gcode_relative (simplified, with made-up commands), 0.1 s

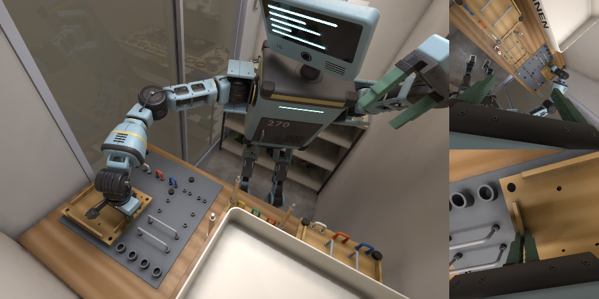R 505 -586 53, 0 0 -100, -40 -92 0, 6. L 499 9 582, 3 -43 -90, 23 -88 42, 110. Base. Camera 851 -291 780, -72 2 -70, -7 99 10

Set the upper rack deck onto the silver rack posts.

T1 G91 G1 X-0.2 Y3.2 Z13.2 A0.0 B0.0 C0.0 S0.0
